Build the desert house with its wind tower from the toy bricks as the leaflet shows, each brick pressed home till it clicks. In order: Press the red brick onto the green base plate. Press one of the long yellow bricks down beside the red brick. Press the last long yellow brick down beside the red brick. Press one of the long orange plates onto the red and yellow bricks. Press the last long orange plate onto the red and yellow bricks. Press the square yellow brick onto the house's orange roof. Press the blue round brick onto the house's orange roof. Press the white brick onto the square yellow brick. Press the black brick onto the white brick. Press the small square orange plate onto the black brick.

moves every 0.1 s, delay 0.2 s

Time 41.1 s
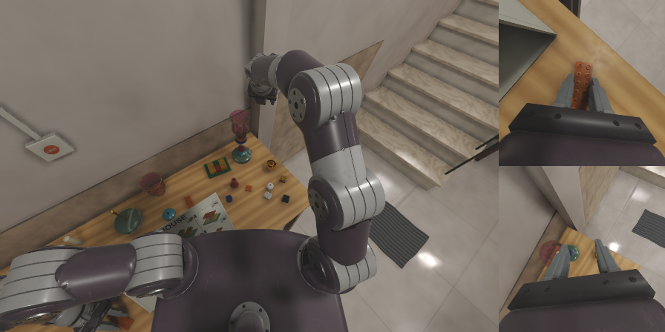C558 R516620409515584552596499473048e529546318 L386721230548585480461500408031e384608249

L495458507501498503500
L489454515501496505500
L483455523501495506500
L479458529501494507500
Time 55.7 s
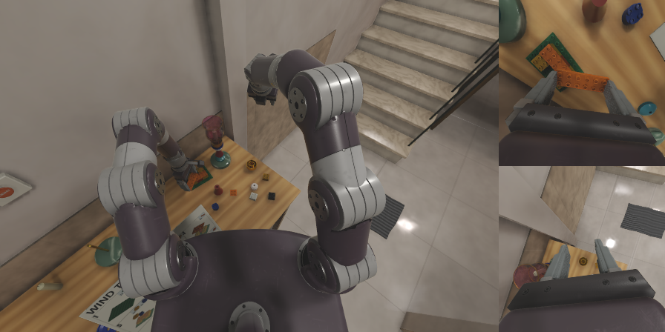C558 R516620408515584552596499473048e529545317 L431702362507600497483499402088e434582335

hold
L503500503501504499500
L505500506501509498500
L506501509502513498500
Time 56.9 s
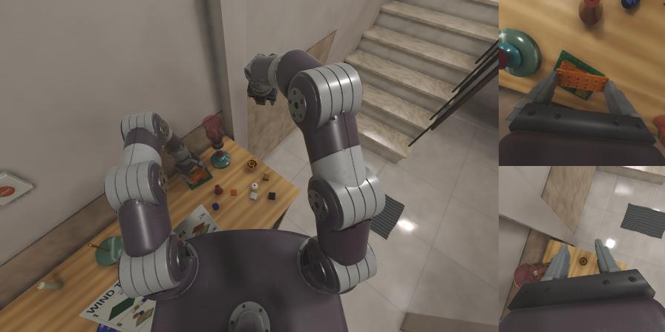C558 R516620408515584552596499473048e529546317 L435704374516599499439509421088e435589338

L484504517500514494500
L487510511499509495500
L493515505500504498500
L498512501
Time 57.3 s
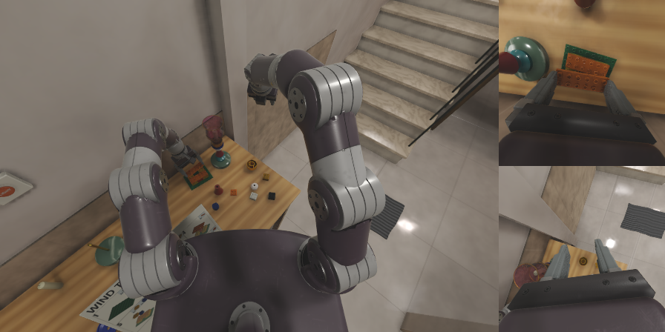C558 R516620408515584552596499473048e529546317 L430705382523597496424516437088e430599339

L501505499
hold
L501499499500500500500
hold
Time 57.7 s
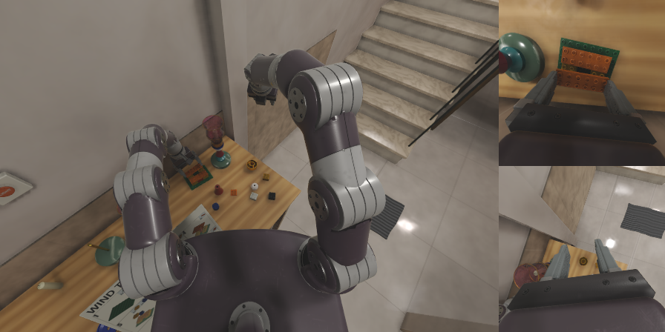C558 R516620408515584552596499473048e529546317 L429710383524597496423516439088e429603339

hold
L501502498
L501505498
L502504498
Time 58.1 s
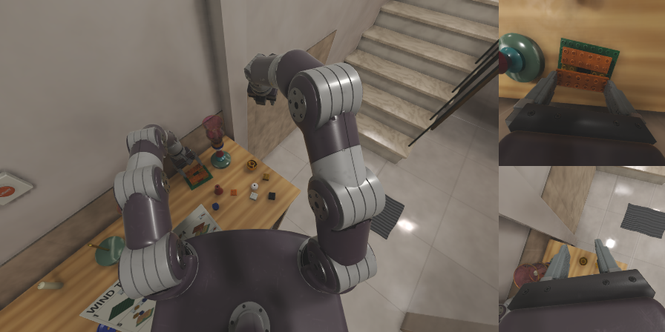C558 R516620408515584552596499473048e529546317 L429710383524597496423516439088e429604339

L502502499
L503501499
L504502499500501501500
L504503498501501507500
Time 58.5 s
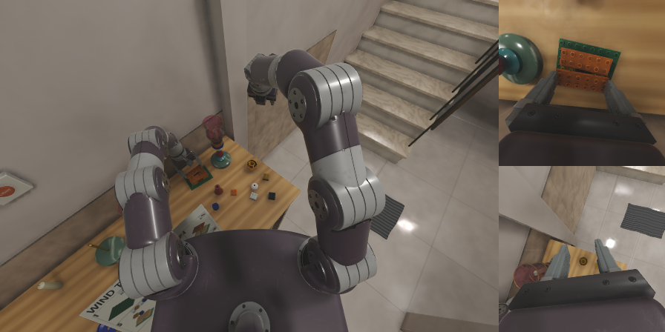C558 R516620408515584552596499473048e529546317 L429712382524597496423516439088e429606340

L503504498502500513500
L503505498502500515500
L502506499502501514500
L501510499502501509500
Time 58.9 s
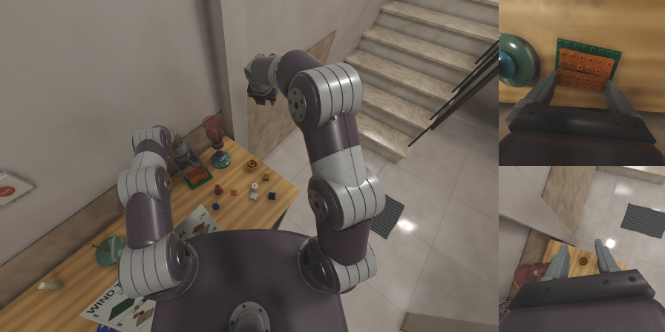C558 R516620408515584552596499473048e529546317 L430714382511599497421507439088e435603341

L501514499
L500516498
hold
L500509498
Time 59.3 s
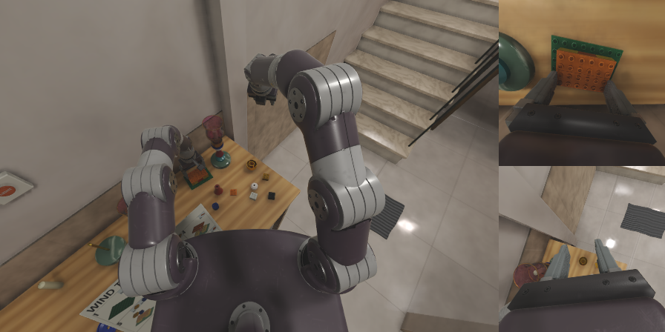C557 R516620409515584553596499473048e528546319 L429716384500600499420499440088e437604343

L500502497
L500500497
hold
hold
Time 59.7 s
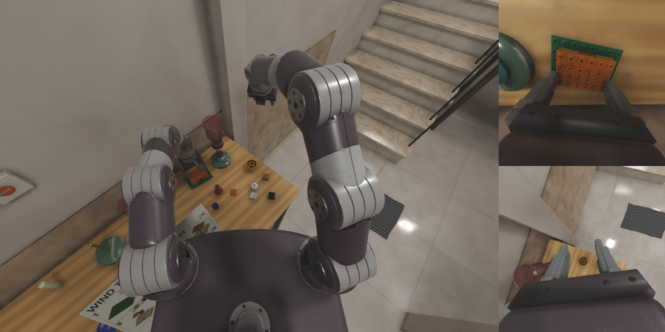C558 R516621409515584552596499473048e529546317 L430716382500600499420499440088e438603341

hold
L500500498
hold
L500500499500500500510
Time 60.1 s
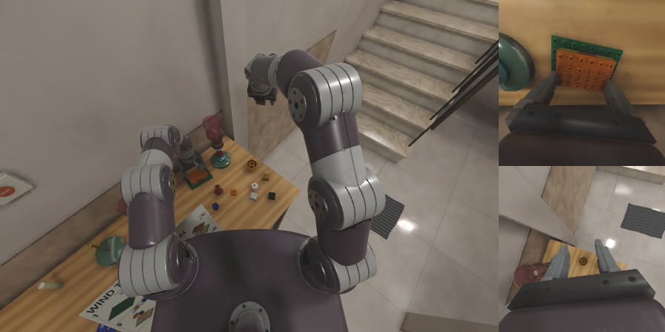C558 R516620408515584552596499473048e529546317 L430716382500600499420499440088e438603341

hold
hold
hold
hold
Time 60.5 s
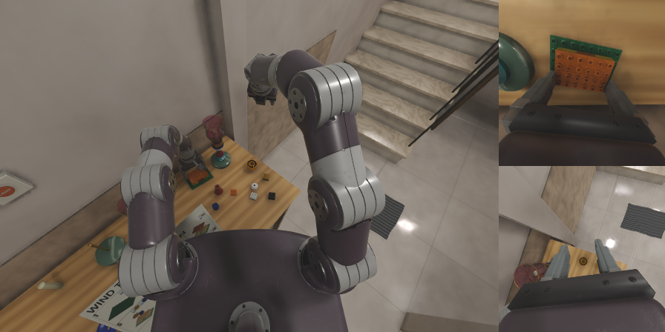C558 R516620408515584552596499473048e529546317 L430716382500600499420500440094e438603341

hold
L501487499
L502475498499499499500
L505471490499494496500
L509474481498489494500
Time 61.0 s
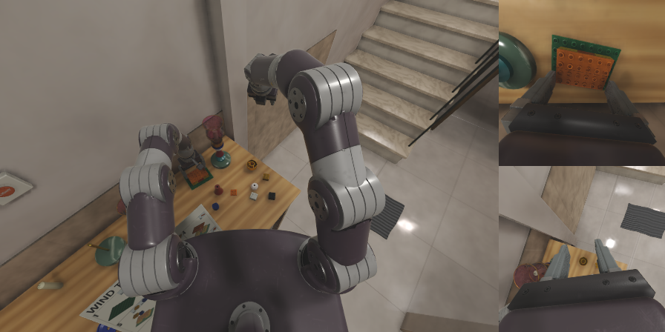C558 R516621408515584552596499473048e529546317 L430711382501600499420500440094e438598340

L512481476497487492500
L514489473496486491500
L515492471496485491500
L515494470496486491500
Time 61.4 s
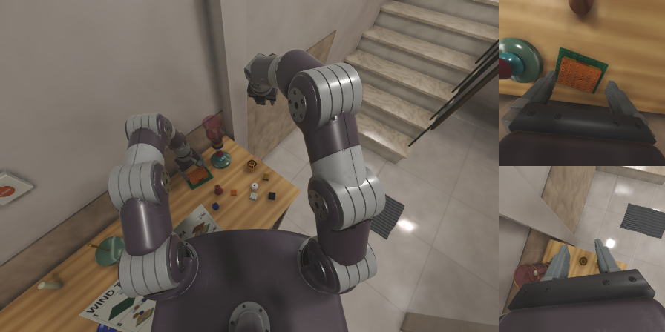C558 R516620408515584552596499473048e529546317 L435703372512599497433506426094e436587337

L516496469496486491500
L517497468496485491500
L518497468495485492500
L518499468494486492500
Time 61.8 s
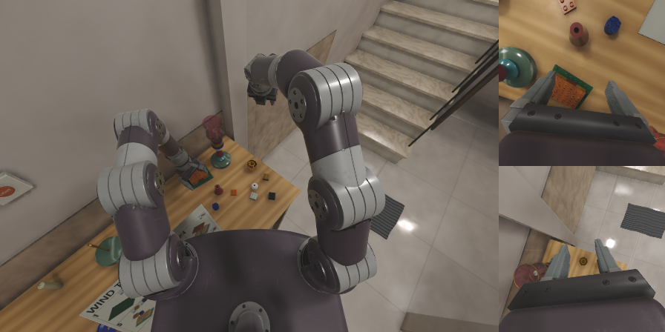C558 R516620408515584552596499473048e529546317 L442701359526596496452509412094e435582333

L518501469494486492500
L519502470495485492500
L520505473495485492500
L521508476495486492500
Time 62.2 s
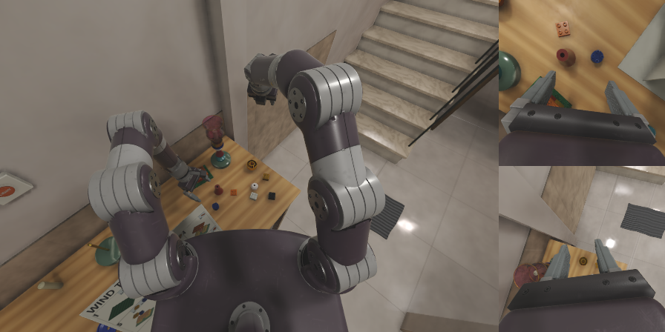C558 R516620409515584552596499473048e529546317 L450701346538592495475506403094e434581330

L522514481495486492500
L521519486496487493500
L517518490498489495500
L512513494499492496500
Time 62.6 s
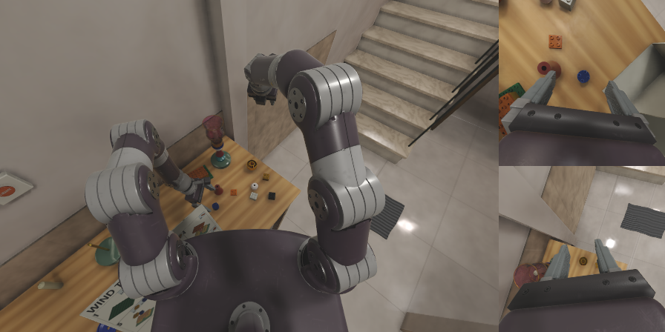C558 R516620409515584552596499473048e529546317 L459707338549587498496500400094e434588329

L507507496500495498500
hold
hold
L507488503498497500460
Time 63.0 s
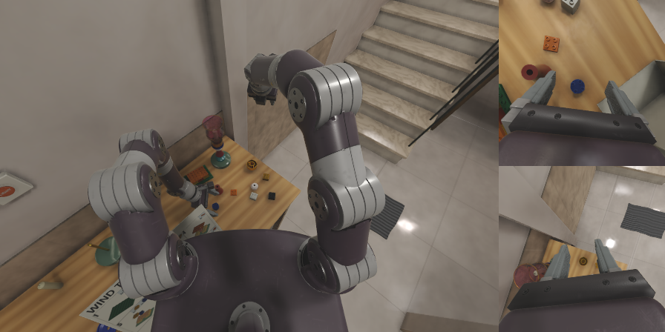C558 R516620409515584552596499473048e529546317 L463711337552585502505499400094e434593328

L516478508495494500460
L524474514494490501460
L529476517494486502500
L531482520495484501500
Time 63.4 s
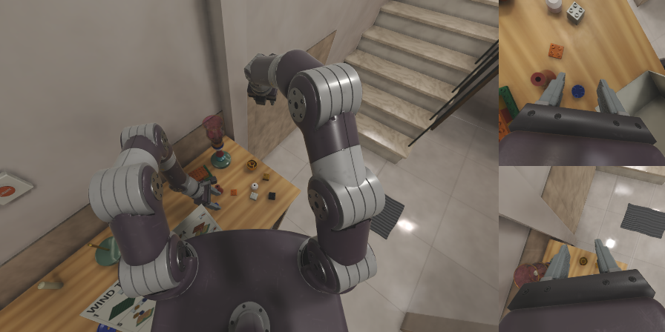C558 R516620409516584552596499473048e529546317 L469704341551586501514493401052e441585329

L532490523496483501500
L531496525497482501500
L531500525498482501500
L532501525499482502500
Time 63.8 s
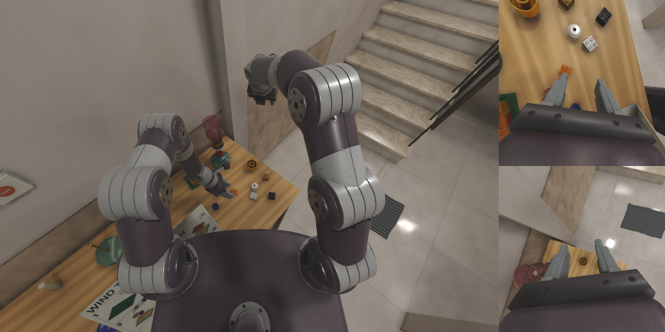C558 R516620409515584552596499473048e529546317 L482699351547588508539487409052e454581330

L533502524499482502500
L532504523500482502500
L530506522501482503500
L529507520501482503500
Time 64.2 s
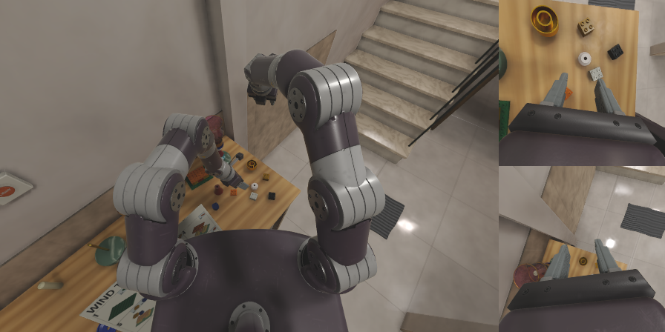C558 R516620409515584552596499473048e529546317 L496700362540590518563487423052e467583330

L528508518502483503500
L526508517503483503500
L524509515504482503500
L523509514505482503500
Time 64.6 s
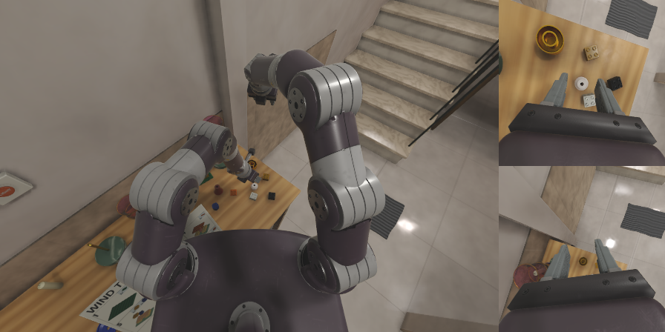C558 R516620409515584552596499473048e528546317 L508704370530591529582491443052e480588327

L521510513505483503500
L518511512506483502500
L516510511507484501500
L512507508506487500500
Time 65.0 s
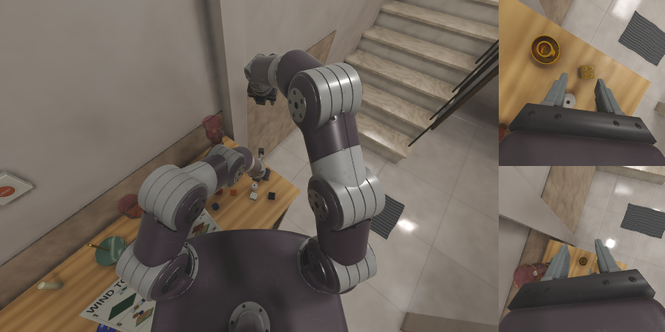C558 R516620409515584552596499473048e528546317 L518709377516590541594498466052e485603316

L508505506505491500500
L503502503504495500500
hold
hold
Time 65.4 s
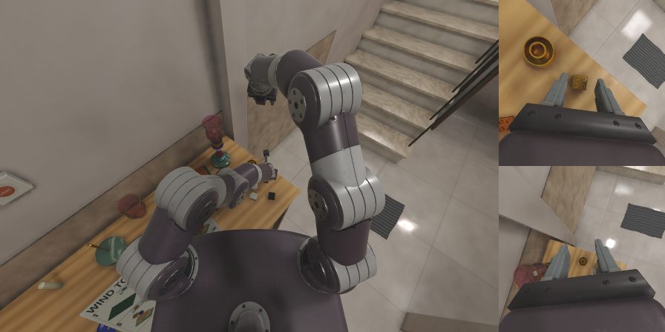C558 R516621409515584552596499473048e528546317 L522712379509587549598500481052e486614310

hold
L500499499
hold
L500504501500501499500
L500512504e502507508
Re500502500 L499517503501501500500e503512508
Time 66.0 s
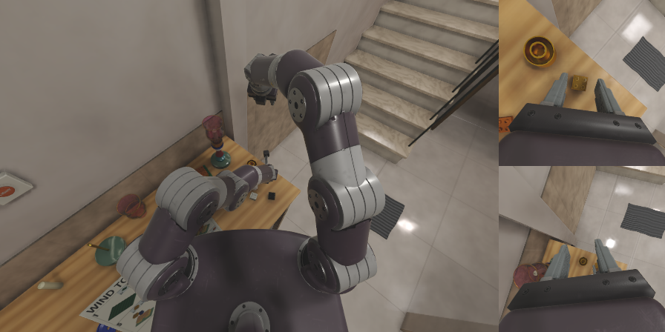C558 R516620409515584552596499473048e528546317 L522712380510586550598500480052e486615310

Re500500501 L499517501e502514505
L500512500e502509504
L499507499
hold
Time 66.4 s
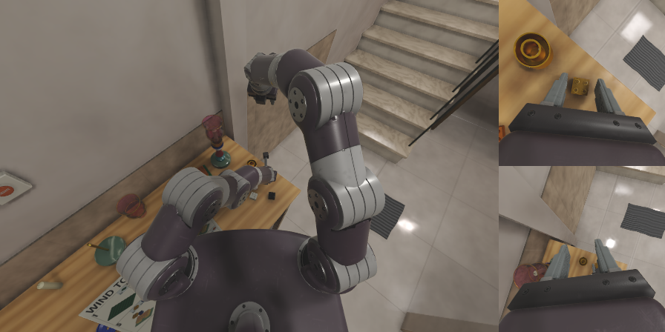C558 R516620409515584552596499473048e528546317 L522719381511586550598500479052e488620313

hold
hold
hold
hold
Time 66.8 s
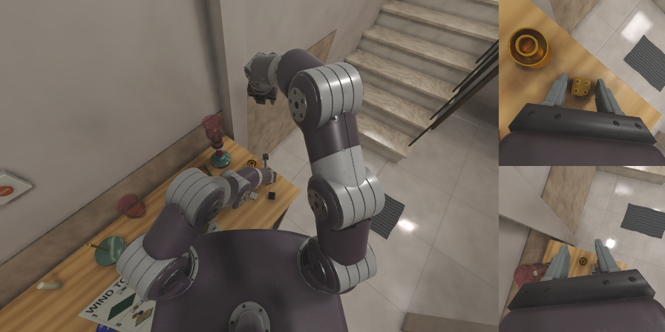C558 R516620409515584552596499473048e528545317 L522720381511586550598500479052e488620313

hold
L499499499
hold
hold
L499499499500500500466
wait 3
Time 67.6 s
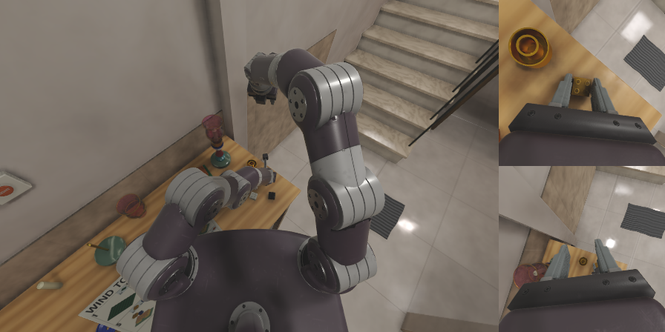C558 R516620409515584552596499473048e528545317 L522720381511586550598500479030e488620313

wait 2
L499485500
Re500500501 L496471500500502500500e500468505
Re500499501 L484465498498506502500e493455508
Re500500500 L470464497498511504500e485452508
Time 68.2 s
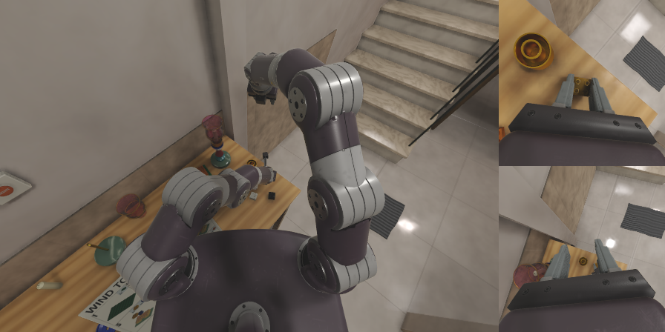C558 R516620408515584552596499473048e528545317 L521714381511586550598500478030e487613314

Re500502501 L458470497498514505500e478456510
Re500503501 L451479498497514505500e474464513
L448486499497514505500
L447491499497513504500
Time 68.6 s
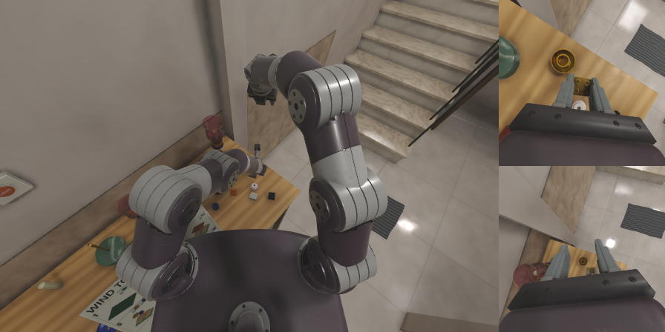C558 R516620409515584552596499473048e529546317 L505702381516588545591504460030e478595317

L446494498498513504500
L446496497499513504500
L446498497499513504500
L446499497499513504500
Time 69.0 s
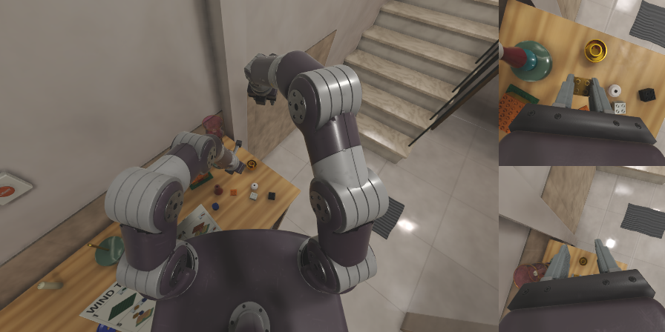C558 R516620409515584552596499473048e529546317 L482699380519590539581508442030e464587323

L446501498499513504500
L447503501500512505500
L448508503501512505500
L453513505501512505500
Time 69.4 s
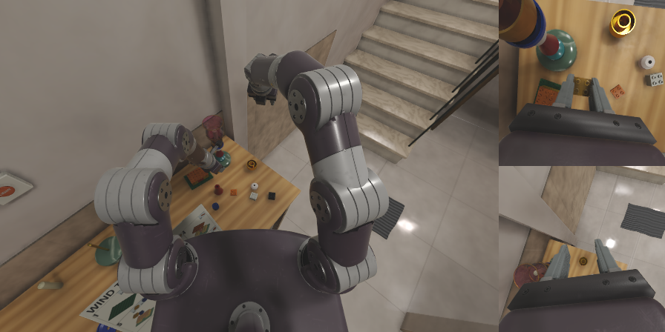C558 R516620409515584552596499473048e529546317 L459699380522591534567511427030e448585328

L469517504501508504500
L487519501501503502500
L498512499
L501504499
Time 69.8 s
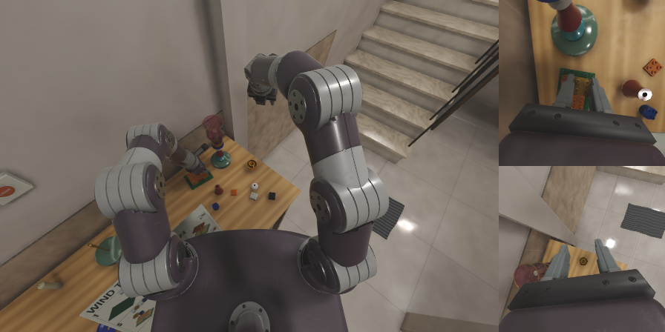C558 R516620408515584552596499473048e529546317 L445707382522592532557515419030e439592331

hold
L501500499
hold
hold
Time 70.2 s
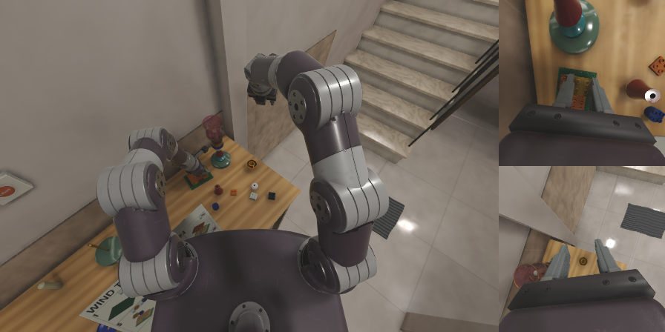C558 R516620408515584552596499473048e529546317 L444708382521592533557515419030e439594331

hold
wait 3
L502499499
hold
hold
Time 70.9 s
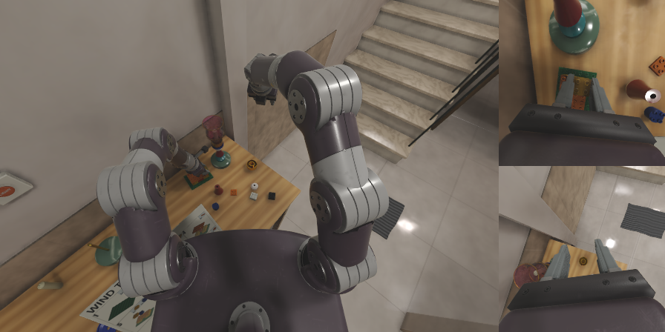C558 R516620408515584552596499473048e529546317 L445709382521592533557515419030e439594331

hold
L500502498
L501506498
L501506499
L500503499
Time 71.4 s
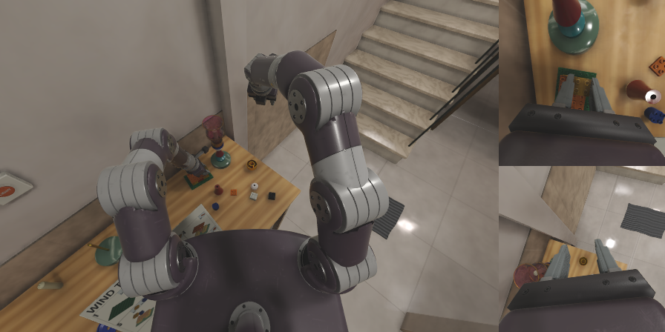C558 R516620409515584552596499473048e529546317 L445710382522592533557515419030e439595331

L498501500
L496501499
L497501499499500494500
L498501499498500488500
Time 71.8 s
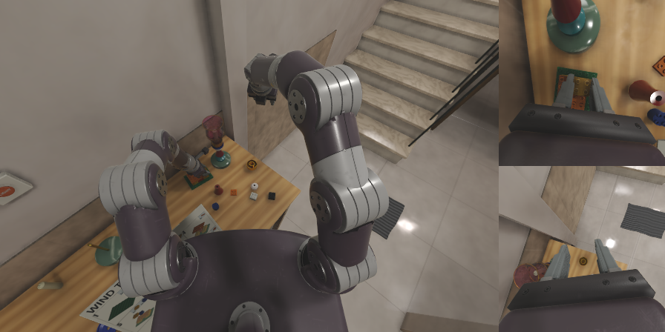C558 R516620408515584552596499473048e529546317 L444711382522592533557515419030e438597331

L499502499498500485500
L499503499498500486500
L500507499498500491500
L502511499
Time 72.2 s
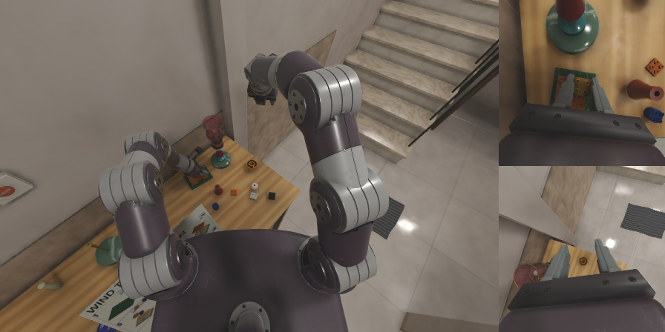C558 R516620409515584552596499473048e529546317 L443712382540587530559501419030e430601333

L502512498
hold
L503507498
L503502498
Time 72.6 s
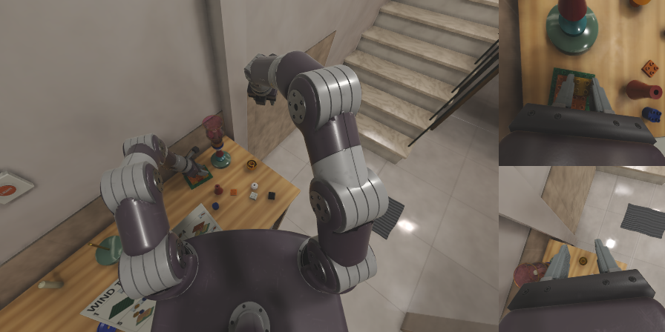C557 R516620409515584553596499473048e528547319 L442713384542585530559499419030e428603334

L503501498
hold
L502501497
hold
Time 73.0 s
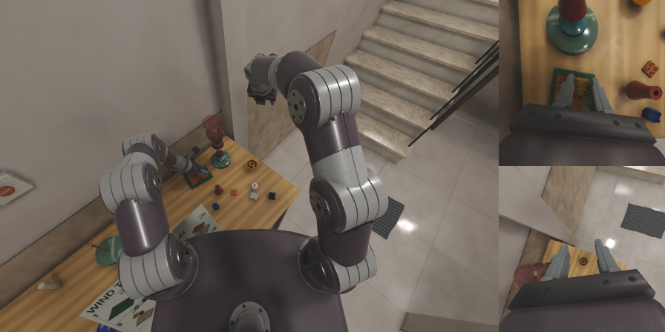C558 R516620409515584552596499473048e529546317 L443712382542586530559499419030e430602333

hold
L501501498500500501518
hold
hold
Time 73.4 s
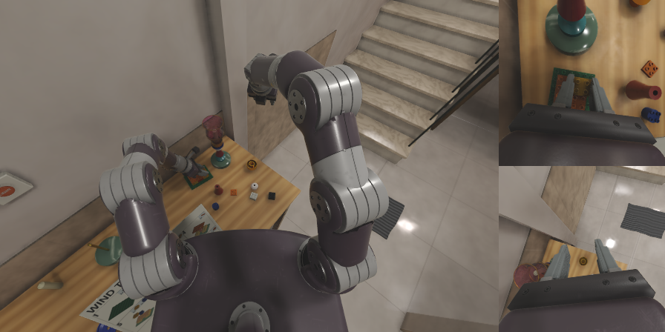C558 R516620409515584552596499473048e529546317 L443713382542586530559499419048e430602333

hold
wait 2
R493509492499496500503 L501487499
R485519484499491501500 L499473499500499500500
R480527477499487501500 L493462494499497499500
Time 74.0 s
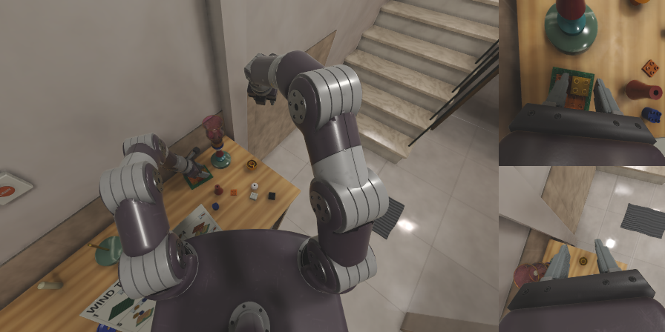C558 R515622407514584552597499476051e529546316 L443711382542586530559499419048e430600332

R476533471498485502500 L487458487499494498500
R474535469498484502500 L481458482499492498500
R474535468498484502500 L477461479499491499500
R475536468498484502500 L474464476499490499500
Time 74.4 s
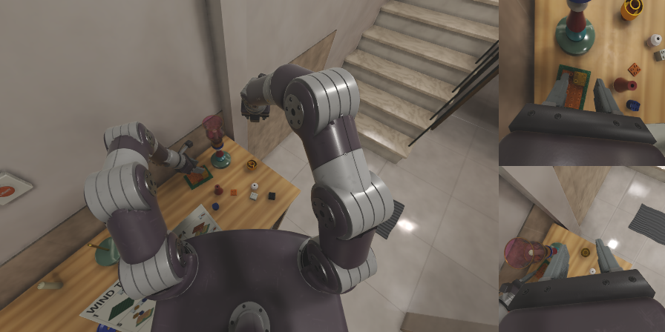C558 R504636397501585552600500497051e526546314 L438694378541585533566498425048e427584327

R476536468498484502500 L474465474499490499500
R476536467498484502500 L474466473499491499500
R477536465498484502500 L473467472499491499500
R478535465498484503500 L474468472500490500500
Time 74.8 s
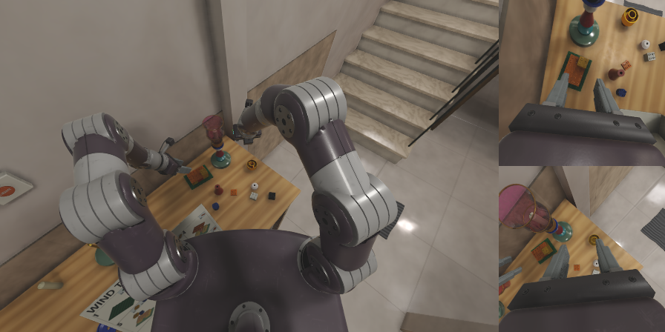C558 R493652383487587548598502521051e523551313 L426678367536585538576496435048e422568315

R478535465498484502500 L473467471501490500500
R479535464499485502500 L474468469501490500500
R479535465499485502500 L475469469500490501500
R480536464499485501500 L475469469500489501500
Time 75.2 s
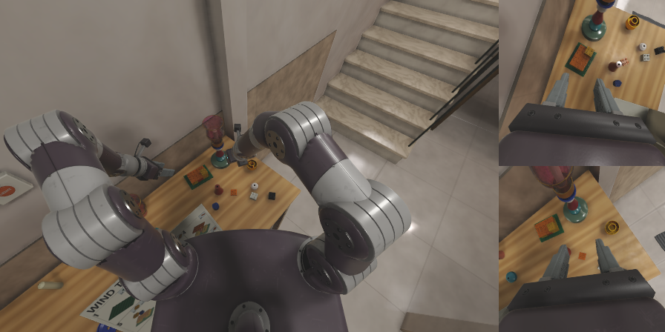C558 R483668368475587542590505543051e521562308 L414664355530584545585497448048e420556302

R481535465499485501500 L477471471501490501500
R481535466499485501500 L482477476501492501500
R481536466500484501500 L487483482501494501500
R480537468501484501500 L494490490
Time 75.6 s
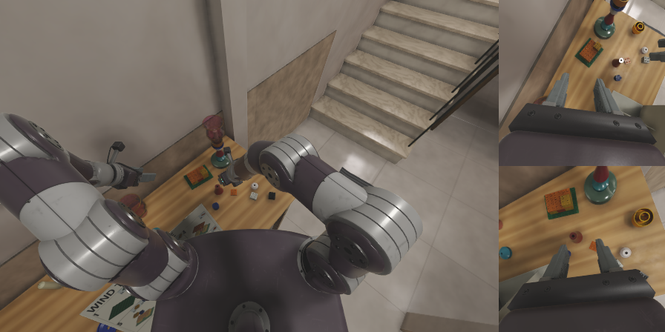C558 R473684353466588533578507563051e518575304 L404652343522584550592499461048e422547290

R480538471501484501500
R480539479503483500500e488536499 Le500499500
R480537487504484500500
R483530496505487500500
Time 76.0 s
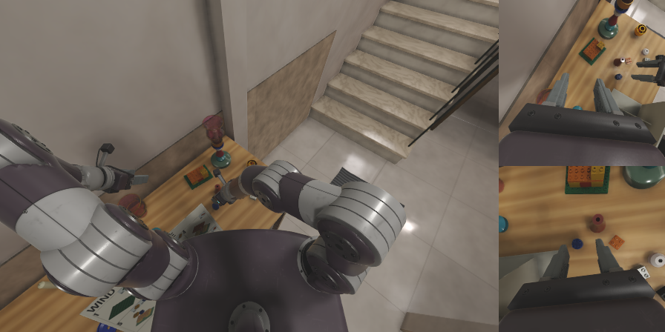C558 R464701341458587526560505580051e514591301 L402649341520584551593500463048e423545288

R488521501505491501500e490521505
R495511501e494511505 Le499499500
R500502501501499501500e498503501
Re500500500
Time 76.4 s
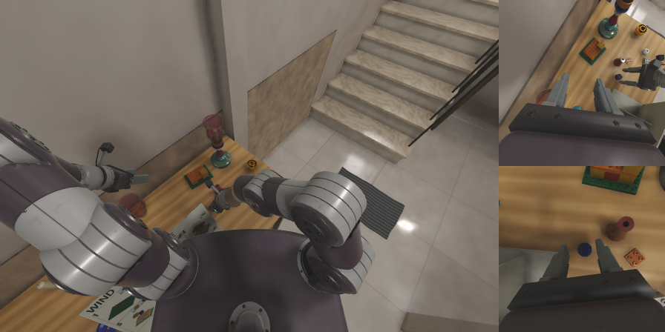C558 R459711340455586524548500588051e510601302 L403649341520584551593500463048e423544287

R501500500500500500500
hold
hold
hold
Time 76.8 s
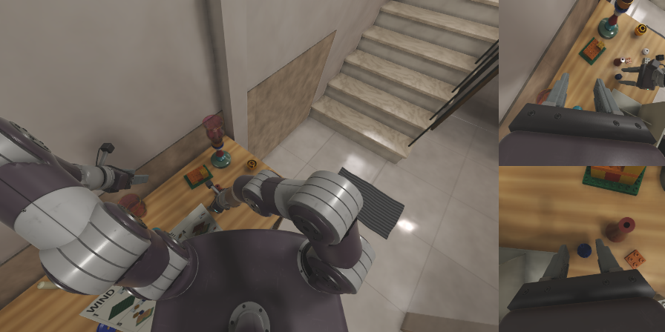C558 R458711340455586524548501588051e510601303 L402649341520584551593500463048e423544288

L501499499
hold
R500499500
hold
R501499500
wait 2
R501507500
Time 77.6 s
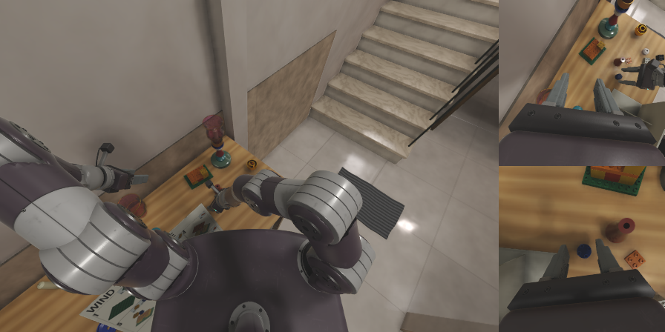C558 R458711340455586524548500588051e510601303 L402650341520584551593500463048e423544288

R500515500
R500517500
R501515499
R501509500
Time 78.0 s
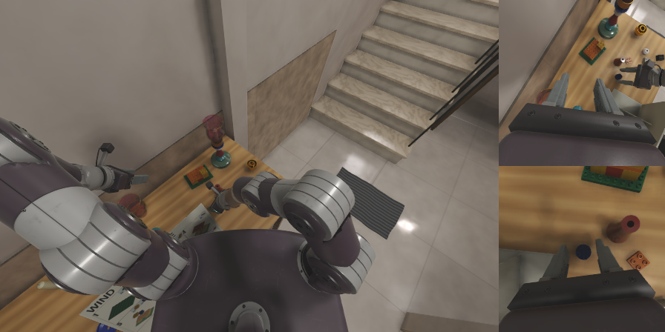C558 R458717341455586524547500588051e509606303 L402650341520584551593500463048e423544287

R501503500
R501500499
hold
hold
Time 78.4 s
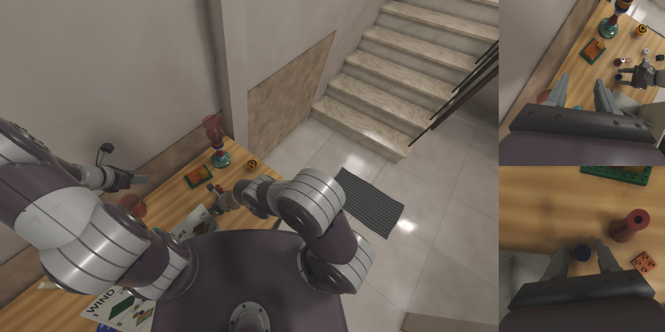C558 R458720341455586524548501588051e509609303 L402650341520584551593500463048e423544287

hold
R501499500501500500466
hold
hold
hold
